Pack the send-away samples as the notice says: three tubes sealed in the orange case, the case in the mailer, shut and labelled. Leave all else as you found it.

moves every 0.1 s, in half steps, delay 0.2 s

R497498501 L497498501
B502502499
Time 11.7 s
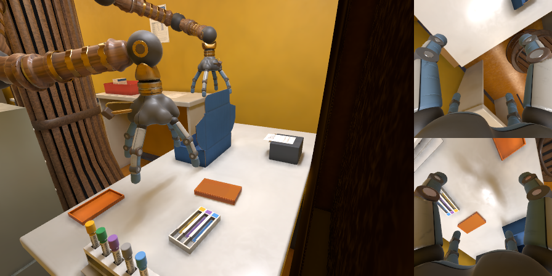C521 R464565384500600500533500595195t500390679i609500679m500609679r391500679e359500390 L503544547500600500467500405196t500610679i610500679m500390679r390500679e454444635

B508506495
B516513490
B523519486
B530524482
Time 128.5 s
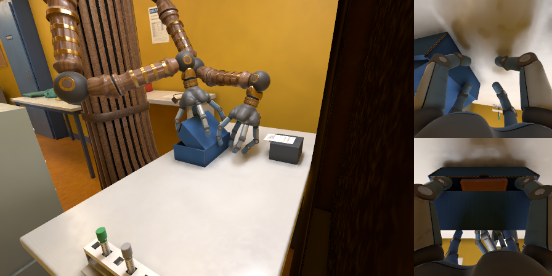C521 R491571464521597487595482526179t500401679i600502679m500600679r400500679e382520434 L524588451461591483592539499084t500550679i550500679m502446679r451500679e482512541

R453466528494500490500t500499500
R455452529499500497500i501498500e487496491 Lm499501500
R470436521505500509500t500499499e502510519 Lm499502500
R485428513510500516500e522520542 Lm498504499
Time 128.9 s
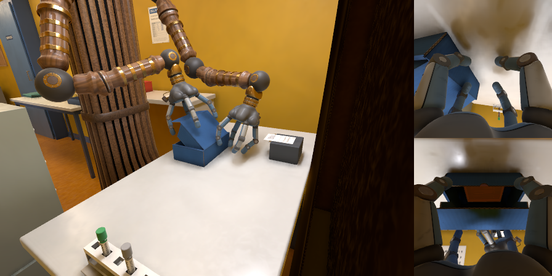C521 R482565469531593482593474527179t500401680i599501679m500600679r400500679e375516425 L524588451461591484592539499086t500550679i550500679m503444680r451500679e482512541

R495440506508500515500e527520545 Lm498505499
R498460504505500512500
R498480504
hold
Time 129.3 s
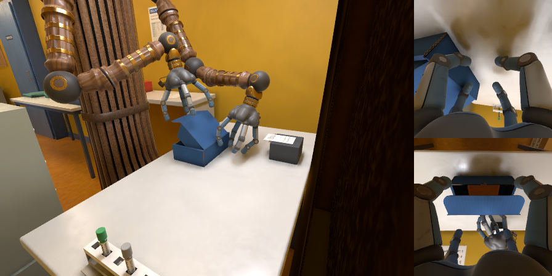C521 R478552471523597487595481526180t500401679i600500679m500600679r400500679e377519431 L524588451461591484592539499082t500550679i550500679m500448679r451500679e482512541

R497498501
hold
Rt500507501i493500501m500494501r506500501
Rt500519504i487500503m500487503r513500503
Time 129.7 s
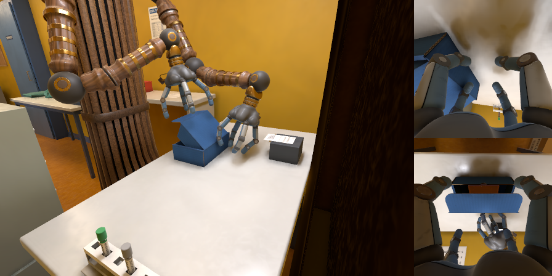C521 R478550471521597488595482525180t500401679i600500679m500600679r400500679e378520433 L524588451461591484592539499081t500550679i550500679m500449679r451500679e482512541

Rt500519503i487500502m500487502r513500502
Rt500519503i487500502m500487502r513500502
Rt500519501i487500501m500487501r513500501
Rt500519500i487500501m500487501r513500501
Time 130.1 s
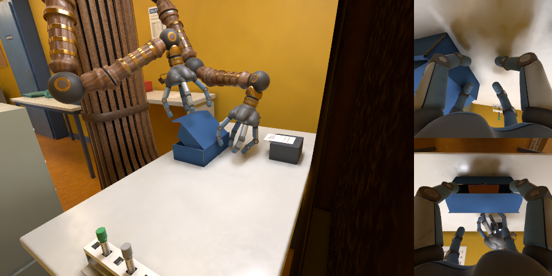C521 R478550471521597488595483525149t500419682i587500681m500588681r412500681e378520433 L524588451461591484592539499081t500550679i550500679m500449679r451500679e482512541

Rt500519499i487500500m500487500r513500500
Rt500519498i488500500m500488500r512500500
Rt500517496i488500499m500488499r512500499
Rt500511497i488500499m500488499r512500499
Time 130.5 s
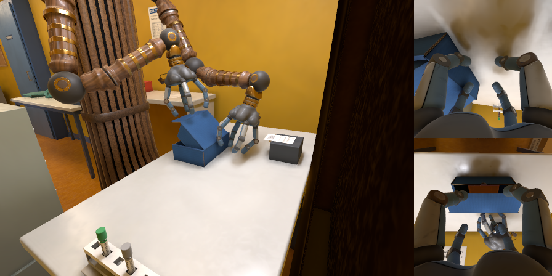C521 R478550471521597488595483525109t500443682i572500682m500572682r428500682e378520433 L524588451461591484592539499081t500550679i550500679m500449679r451500679e482512541

Ri488500499m500488499r512500499
Ri488500498m500488498r512500498
Ri489500498m500489498r511500498
R499502502i490500499m500490499r510500499
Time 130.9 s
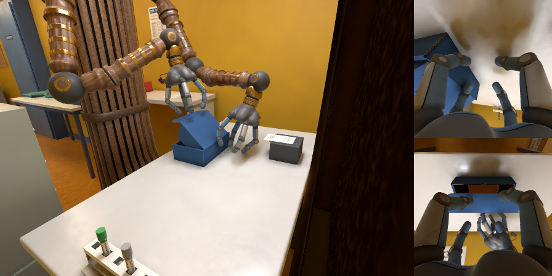C521 R478550471521597488595483525081t500457679i557500681m500558681r442500681e378520433 L524588451461591484592539499081t500550679i550500679m500449679r451500679e482512541

R499516502499500497500i491500499m500492499r509500499 L496498503
R499532502497500496500i493500499m500493499r507500499 L496498504
R496540504495500493500
R489540508494500490500i497500500m500497500
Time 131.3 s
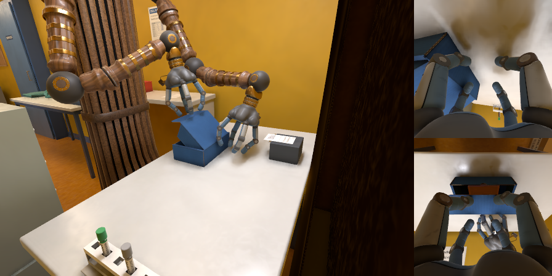C521 R478553471522597487595482525069t500457679i545500679m500546679r455500679e378519432 L524588452461591483592539499081t500550679i550500679m500449679r451500679e482513541

R490536506493500488500i497500500
R494530504493500488500i496501500
R496524503495500488500
R502518501495500491500m500499500e488494492
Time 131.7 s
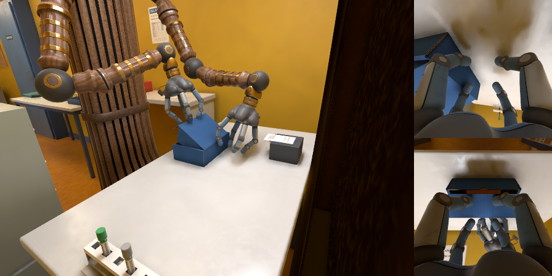C521 R477561472529594482593476526065t500457679i542499679m500543679r457500679e374516426 L523588452461591483592539499081t500550679i550500679m500449679r451500679e481513541

R510516494496500494500i500502500e496498500
R518514491497500496500i502502500e503502504
R522510486i503502499 Lm501500500
R525506486i503503499
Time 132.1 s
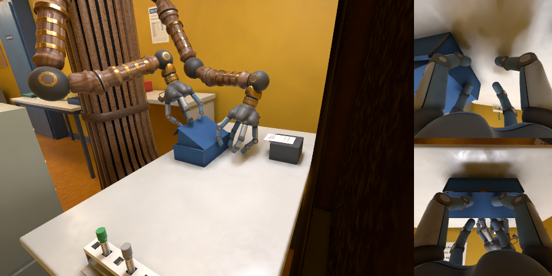C521 R479566471535591479592471527065t500457679i541499679m500542679r457500679e372515423 L523588452461591483592539499080t500550679i550500679m499451679r451500679e482512541

R521504488502500501500t500501500i501504499 L496500503m503498500
R515504492503500504500t500502499i499504500
R509506495502500505500t500504499i496504500 Lm504496501
R505508498504500506500t500505498i495503501m500501500 Lm504495501
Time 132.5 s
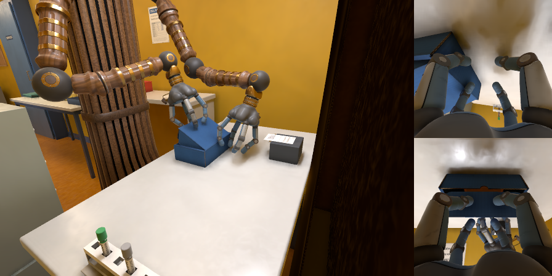C521 R483567468534592480592472527066t500456679i545500678m500542679r457500679e374515424 L524588452461591483592539499077t500550679i550500679m498453678r451500679e482512541

R502510501504500506500i495501501 Lm504494501
R502510501504502506500t500503499i495500501 Lm505493502
R503510499504502506500 L496500503
R500510500502500505500t500498501i499499498 Lm505492502
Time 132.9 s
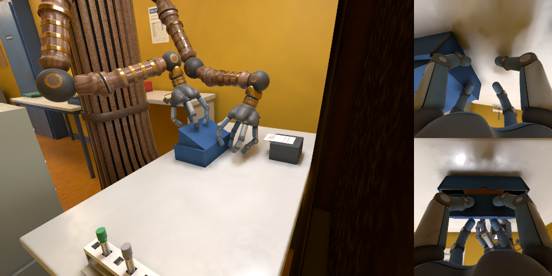C521 R484569468529594483593476526063t500459678i543501680m499542679r457500679e375516426 L524588451461591483592539499077t500550679i550500679m498453678r451500679e482512541

R497514501499500502500t500498501i501500499m502499501r501499501
R494520504497500496500i503500499r502499501 Lm506492502
R491520505496500494500t500501500i500502498m503499501r503499501 Lm506491502
R489516504495500493500t500505499i498503498m504500501
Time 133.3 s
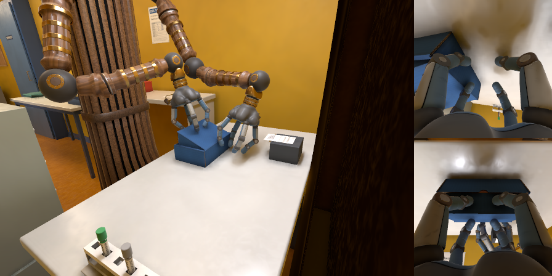C521 R484572468527595484594477526067t500455680i544499680m499542679r457500679e376517427 L524588451461591483592539499078t500550679i550500679m499453678r451500679e482512541

R488502507495498493500t500508497i495504498m504501500r503498500 Lm506491501
R480488513495498493500e487496491
R473480518496500494500t500503499i496500501m499499499r500499499 Lm504492501
R468478520497500496500i495498501r499500498 Lm502494501
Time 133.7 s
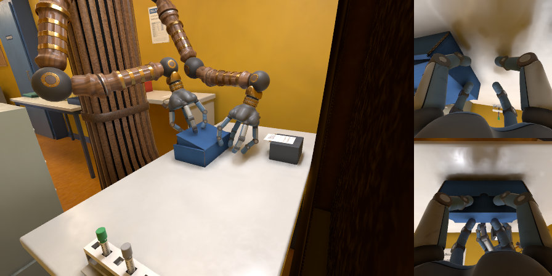C521 R481573469533592481592472527066t500457679i545501678m502543680r458501680e373515424 L524588451461591483592539499081t500550679i550500679m502450679r451500679e482512541

R471494519499500502500t500498501i499498501r498501499 Lm500497500
R479516516502500505500i500499500 Lm499500500
R488530510504500506500t500499500i502500500 Lm498501500
R493534505505500507500m501500500 Lm497503500
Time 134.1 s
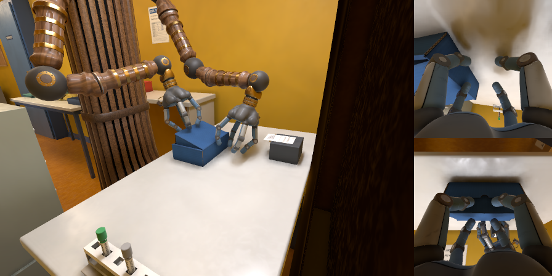C521 R475571473534592479592471527063t500459679i541500679m500542679r458500678e371514422 L523588452461591484592539499086t500550679i550500679m504444680r451500679e481513541

R496534504504500506500m502501500r500500501 Lm497505499
R496532503502500505500m503501500 Lm498505499
R498524504m503502500
R499514502e497502505
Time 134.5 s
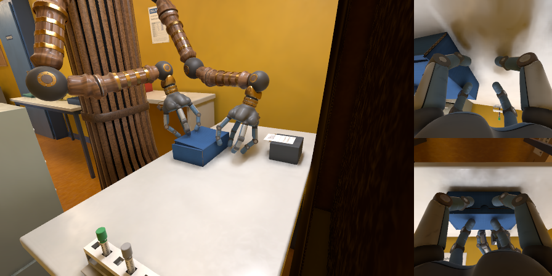C521 R474578474530594482593475526064t500458679i542500679m500542679r457500679e371515422 L523588452461591484592539499083t500550679i550500679m501448679r451500679e481513541

R499508502e496502504
R499500502m499500501r501499500e499502502
R499480502m497499501
R499462502
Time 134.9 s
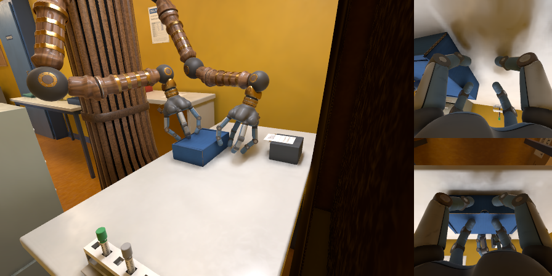C521 R474581474530594482593476526065t500458679i542500679m502543679r458500679e371515423 L523588452461591484592539499081t500550679i550500679m500450679r451500679e481513541

R499458502m499499500
R499466502r499500500
R499482502
R499494502500500500500m500500499
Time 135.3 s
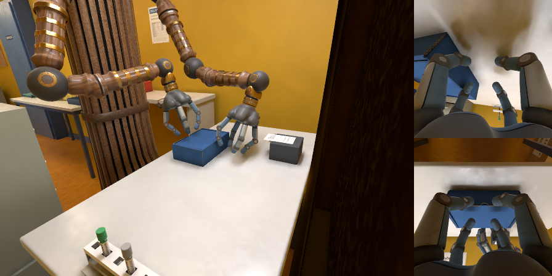C521 R474574474530594482593476526065t500458679i542500679m499543680r458499679e371515423 L523588452461591484592539499081t500550679i550500679m500450679r451500679e481513541

Rr500501500
hold
Lt500492500i493500500m500505501r507500500
hold
Li494500500m500509499
Lm500512497
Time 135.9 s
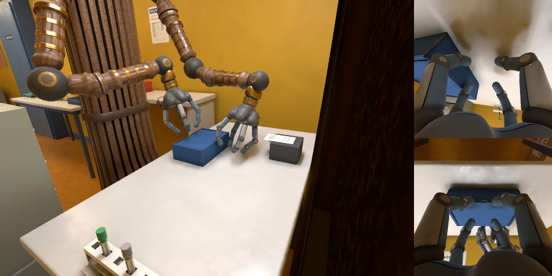C521 R474573474530594482593476526064t500458679i542500679m500542679r458500679e371515423 L523588452461591484592539499078t500548679i548500679m500451679r452500679e481513541

Lm500511496
Lm500511496
Lm500511495
Lm500511495
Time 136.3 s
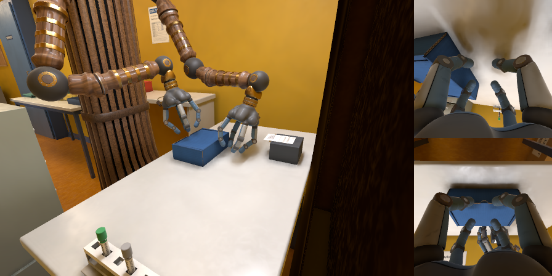C521 R474573474530594482593476526065t500458679i542500679m500542679r458500679e371515423 L523588452461591484592539499059t500542679i543500679m500463677r457500679e481513541

Lm500511495
Lm500510494
Lm500510494
Lm500510494
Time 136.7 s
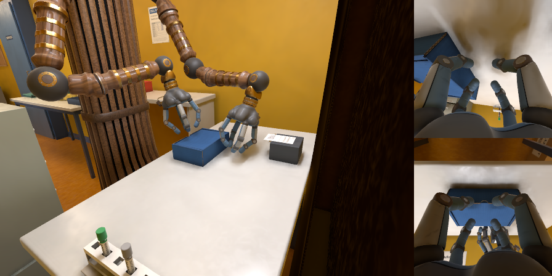C521 R474573474530594482593476526065t500458679i542500679m500542679r458500679e371515423 L523588452461591484592539499047t500542679i543500679m500476671r458500679e481513541

Lm500509493
R499496502500498500500t500502500i496500500m500498500r504500500 L499496502m500509493
R502484501498492504500t500505500i494500500m500496500r506500500e504502504 L505480498m500509493
R505472498496486507500m500496500r506500500e511502505 L512462495m500509493
